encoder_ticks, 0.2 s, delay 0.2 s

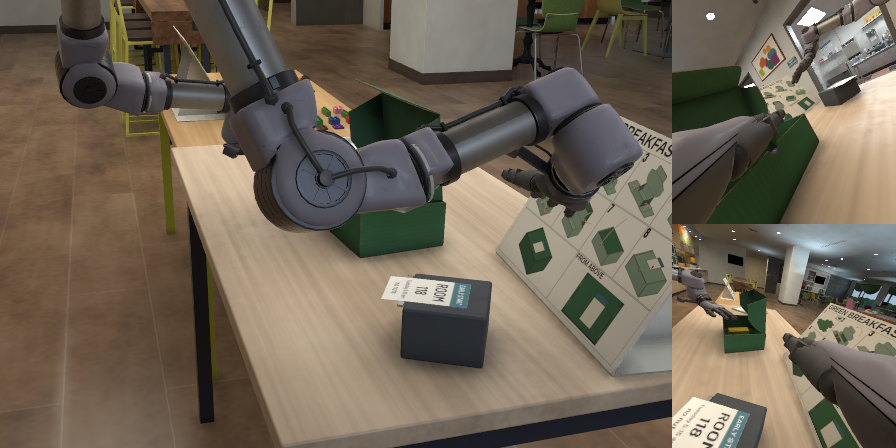R joints 12 22 94 69 -85 -32, 476 -246 965, -22 38 -90, 71 70 13, 31, tips 55 104 74, 31 145 95, 5 154 102, -20 145 98, -44 120 88. L joints -5 26 86 92 -59 -76, 413 250 852, 17 -45 -88, -56 69 -46, 29, tips 55 -104 74, 30 -143 97, 5 -153 102, -20 -142 101, -44 -120 89. Torso joints 591. Base. Camera -159 -1032 1345, 41 84 -35, 90 -43 1
2186,2303,3112,2832,1081,1687,31,55,104,74,31,145,95,5,154,102,-20,145,98,-44,120,88,1988,2339,3032,3092,1372,1179,29,55,-104,74,30,-143,97,5,-153,102,-20,-142,101,-44,-120,89,591,0,0,2048

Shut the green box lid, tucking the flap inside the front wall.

2186,2304,3113,2833,1082,1687,30,55,104,75,30,146,95,5,153,103,-20,145,97,-44,119,89,2021,2251,3042,2987,1318,1202,30,55,-104,74,30,-143,97,5,-153,102,-20,-145,97,-44,-121,86,591,5,23,2093
